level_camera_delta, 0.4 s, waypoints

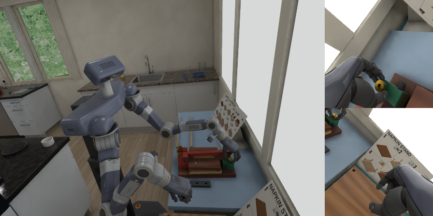R -7 644 493, 0 100 0, 100 0 4, 18, tips 15 24 125, 16 69 125, 7 44 74, -10 40 66, -22 39 59. L 302 789 835, 0 100 0, -79 0 61, 23, tips 17 -30 124, 24 -67 126, 6 -69 125, -10 -40 63, -21 -39 57. Base. Camera 887, -6 43 90, 99 13 0

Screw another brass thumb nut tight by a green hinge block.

R500500500500500500499t500499500i500500500m500500500r500500500l500500500 L501499498500404500495t498496500i499506500m500500500r500500503l500500503 B500500500
